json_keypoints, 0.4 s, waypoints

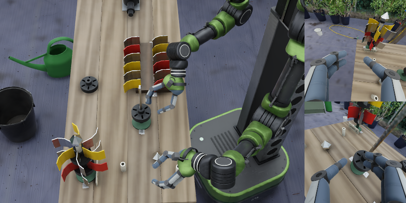R 480 -30 128, 80 22 -55, 43 -85 30, 40, tips 0 -28 146, 12 32 147, -12 27 147. L 622 303 274, 78 -28 -56, -34 -94 0, 40, tips 0 29 145, 12 -28 147, -12 -28 147. Base. Camera 873 844 1543, -23 -52 -82, -91 41 -1
{"right": {"points": [383.2, -55.6, 193.9, 466.7, -4.2, 118.5, 492.8, -55.4, 136.5], "thumb": [0.0, -28.2, 145.8], "index": [11.5, 31.7, 146.8], "middle": [-11.5, 26.7, 146.5]}, "left": {"points": [528.3, 336.4, 341.0, 611.5, 274.3, 273.7, 631.9, 330.7, 273.6], "thumb": [0.0, 28.7, 145.4], "index": [11.5, -28.4, 146.6], "middle": [-11.5, -28.3, 146.9]}, "base": [0.0, 0.0, 0.000]}

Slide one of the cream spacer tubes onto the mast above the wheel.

{"right": {"points": [484.6, 68.6, 165.1, 575.6, 105.4, 90.5, 593.1, 55.0, 108.4], "thumb": [0.0, -28.0, 145.8], "index": [11.5, 25.7, 146.8], "middle": [-11.5, 26.3, 146.6]}, "left": {"points": [529.2, 336.7, 340.5, 612.4, 274.9, 273.2, 632.6, 330.8, 273.1], "thumb": [0.0, 28.0, 145.2], "index": [11.5, -28.4, 146.5], "middle": [-11.5, -27.7, 147.1]}, "base": [0.0, -0.1, 0.000]}
